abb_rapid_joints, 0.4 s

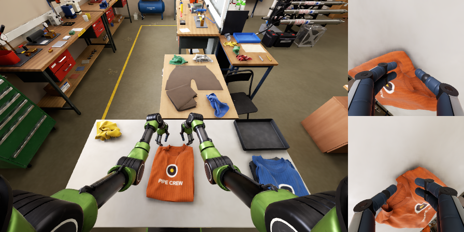R joints -9 26 56 23 -69 150, 574 -89 63, -38 0 -92, -73 -62 30, 37, tips 0 -28 146, 12 26 146, -12 26 147. L joints -11 26 57 23 -70 151, 568 81 63, -39 1 -92, 72 -63 -31, 37, tips 0 27 146, 12 -27 147, -12 -26 147. Torso joints 754. Base. Head 0 52. Camera 112 0 953, 62 0 -79, 0 -100 0
T_ROB_R: MoveAbsJ [-9.5,25.9,56.4,22.9,-69.0,150.4], vmax, fine, tool0;
T_ROB_R: g_MoveTo 36.7;
T_ROB_R: Set_thumb [0.0,-27.6,145.6];
T_ROB_R: Set_index [11.5,26.4,146.3];
T_ROB_R: Set_middle [-11.5,26.0,146.5];
T_ROB_L: MoveAbsJ [-10.6,25.6,56.9,22.6,-69.6,151.2], vmax, fine, tool0;
T_ROB_L: g_MoveTo 36.8;
T_ROB_L: Set_thumb [0.0,27.3,145.5];
T_ROB_L: Set_index [11.5,-26.8,146.5];
T_ROB_L: Set_middle [-11.5,-26.4,146.5];
Set_torso [754.3];
Set_base [0.0,0.0,0.0];
Set_head [0.1,51.7];

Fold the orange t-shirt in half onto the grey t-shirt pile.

T_ROB_R: MoveAbsJ [-6.8,13.9,81.0,28.4,-73.6,136.8], vmax, fine, tool0;
T_ROB_R: g_MoveTo 37.1;
T_ROB_R: Set_thumb [0.0,-27.0,145.6];
T_ROB_R: Set_index [11.5,26.2,146.3];
T_ROB_R: Set_middle [-11.5,26.5,147.1];
T_ROB_L: MoveAbsJ [-8.6,14.4,80.4,28.2,-73.6,136.3], vmax, fine, tool0;
T_ROB_L: g_MoveTo 37.0;
T_ROB_L: Set_thumb [0.0,27.2,145.5];
T_ROB_L: Set_index [11.5,-26.9,146.2];
T_ROB_L: Set_middle [-11.5,-25.9,146.4];
Set_base [0.1,0.0,0.0];
Set_head [0.0,51.7];
